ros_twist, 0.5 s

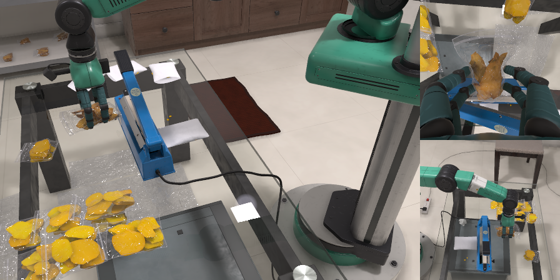R 614 411 141, 2 2 -100, 77 -64 0, 56, tips 18 -40 146, 18 32 146, -18 31 147, -18 -32 147. Camera 7 1016 692, 34 -71 -62, -90 -43 -1

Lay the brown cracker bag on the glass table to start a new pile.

twist: {linear: {x: -0.072, y: 0.015, z: 0.130}, angular: {x: 0.00, y: 0.00, z: 0.00}}
gripper: {position: 0.054}
thumb: {thumb_x: 0.000, thumb_y: 0.000, thumb_z: 0.000}
index: {index_x: 0.000, index_y: 0.000, index_z: 0.000}
middle: {middle_x: 0.000, middle_y: 0.000, middle_z: 0.000}
ring: {ring_x: 0.000, ring_y: 0.000, ring_z: 0.000}
